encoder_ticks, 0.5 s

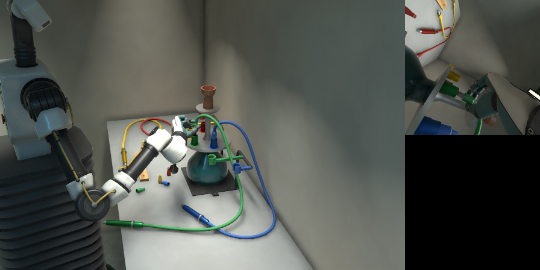R joints 8 35 121 97 -39 -129, 540 -174 272, 97 25 -2, -25 96 14, 12, tips 15 32 125, 24 60 126, 6 58 125, -10 43 56, -22 42 50. Torso joints 330. Base. Camera -134 -1400 922, 45 78 -44, 87 -50 1
2137,2448,3420,3150,1599,579,12,15,32,125,24,60,126,6,58,125,-10,43,56,-22,42,50,330,0,0,2048

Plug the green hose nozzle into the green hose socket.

2136,2433,3415,3139,1588,571,0,17,55,117,22,47,122,6,48,121,-10,43,56,-22,42,51,330,0,0,2048
